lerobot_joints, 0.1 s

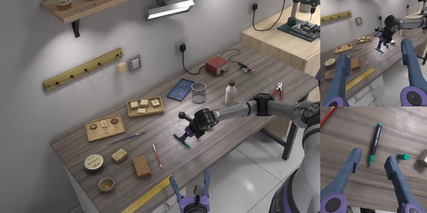R joints 43 48 -45 106 -147 96 74, 543 -358 80, 40 -30 -87, -60 -80 0, 48. L joints 30 23 -21 120 -98 56 -20, 465 32 301, 29 -95 -7, -95 -30 11, 100. Torso joints 142. Camera 355 641 1162, 22 -72 -66, -97 -23 -7
{"right_j1.pos": 42.5, "right_j2.pos": 47.8, "right_j3.pos": -44.8, "right_j4.pos": 106.1, "right_j5.pos": -147.0, "right_j6.pos": 96.2, "right_j7.pos": 74.4, "right_grip.pos": 48, "left_j1.pos": 29.8, "left_j2.pos": 22.9, "left_j3.pos": -21.0, "left_j4.pos": 120.4, "left_j5.pos": -98.3, "left_j6.pos": 55.7, "left_j7.pos": -20.0, "left_grip.pos": 100, "t1.pos": 142.4}

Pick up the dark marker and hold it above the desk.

{"right_j1.pos": 42.4, "right_j2.pos": 48.0, "right_j3.pos": -44.9, "right_j4.pos": 106.1, "right_j5.pos": -147.0, "right_j6.pos": 95.7, "right_j7.pos": 74.4, "right_grip.pos": 48, "left_j1.pos": 29.7, "left_j2.pos": 22.9, "left_j3.pos": -21.0, "left_j4.pos": 120.4, "left_j5.pos": -98.2, "left_j6.pos": 55.7, "left_j7.pos": -20.1, "left_grip.pos": 100, "t1.pos": 142.9}
